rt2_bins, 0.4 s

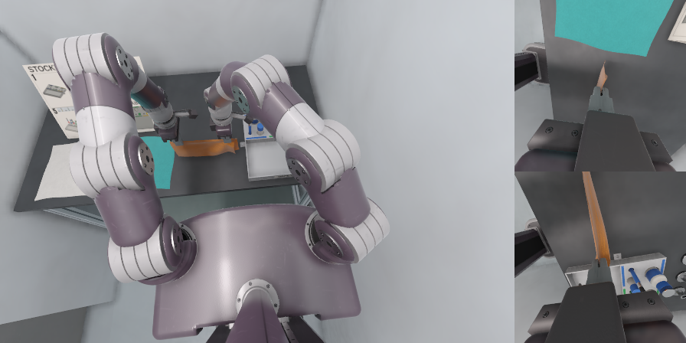R 466 62 133, 0 0 -100, 100 0 0, 2. L 471 243 135, 0 0 -100, 100 -1 0, 2. Base. Head -6 66. Camera 3 -4 854, 40 -4 -91, -10 -100 0

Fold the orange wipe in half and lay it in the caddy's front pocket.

0 127 128 150 128 128 128 248 128 127 150 128 128 128 248 128 128 128 128 128
